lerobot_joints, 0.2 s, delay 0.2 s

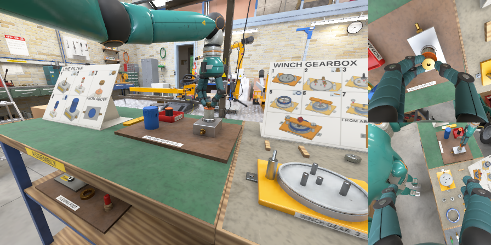R joints 100 55 -18 91 -55 110 -106, 366 -109 466, -10 62 -78, 99 17 1, 126, tips 0 -75 146, 12 74 147, -12 74 147. L joints 85 60 -57 60 -95 97 -78, 591 367 122, 0 -1 -100, -11 -99 1, 16, tips 0 17 145, 12 -17 146, -12 -15 146. Torso joints 470. Base. Head 46 17. Camera 172 67 205, 66 69 -30, 72 -70 0
{"right_j1.pos": 100.3, "right_j2.pos": 55.0, "right_j3.pos": -18.2, "right_j4.pos": 91.0, "right_j5.pos": -54.8, "right_j6.pos": 109.6, "right_j7.pos": -106.4, "right_grip.pos": 100, "right_thumb_x.pos": 0.0, "right_thumb_y.pos": -74.9, "right_thumb_z.pos": 145.6, "right_index_x.pos": 11.5, "right_index_y.pos": 73.6, "right_index_z.pos": 146.7, "right_middle_x.pos": -11.5, "right_middle_y.pos": 73.6, "right_middle_z.pos": 146.7, "left_j1.pos": 84.7, "left_j2.pos": 60.0, "left_j3.pos": -56.5, "left_j4.pos": 60.2, "left_j5.pos": -95.1, "left_j6.pos": 97.4, "left_j7.pos": -78.5, "left_grip.pos": 13, "left_thumb_x.pos": 0.0, "left_thumb_y.pos": 16.8, "left_thumb_z.pos": 144.8, "left_index_x.pos": 11.5, "left_index_y.pos": -17.4, "left_index_z.pos": 145.9, "left_middle_x.pos": -11.5, "left_middle_y.pos": -14.9, "left_middle_z.pos": 145.6, "t1.pos": 469.6, "forward.pos": 0.0, "left.pos": 0.0, "turn_left.pos": 0.0, "pan.pos": 45.9, "tilt.pos": 17.4}

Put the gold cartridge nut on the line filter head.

{"right_j1.pos": 100.4, "right_j2.pos": 54.9, "right_j3.pos": -18.2, "right_j4.pos": 91.0, "right_j5.pos": -54.8, "right_j6.pos": 109.6, "right_j7.pos": -106.3, "right_grip.pos": 100, "right_thumb_x.pos": 0.0, "right_thumb_y.pos": -74.9, "right_thumb_z.pos": 145.6, "right_index_x.pos": 11.5, "right_index_y.pos": 73.6, "right_index_z.pos": 146.8, "right_middle_x.pos": -11.5, "right_middle_y.pos": 73.6, "right_middle_z.pos": 146.8, "left_j1.pos": 85.1, "left_j2.pos": 60.5, "left_j3.pos": -57.9, "left_j4.pos": 60.2, "left_j5.pos": -94.2, "left_j6.pos": 96.6, "left_j7.pos": -134.7, "left_grip.pos": 1, "left_thumb_x.pos": 0.0, "left_thumb_y.pos": -3.4, "left_thumb_z.pos": 135.5, "left_index_x.pos": 11.5, "left_index_y.pos": 0.9, "left_index_z.pos": 138.7, "left_middle_x.pos": -11.5, "left_middle_y.pos": -1.8, "left_middle_z.pos": 140.5, "t1.pos": 469.5, "forward.pos": -0.1, "left.pos": -0.2, "turn_left.pos": 0.0, "pan.pos": 45.8, "tilt.pos": 17.3}
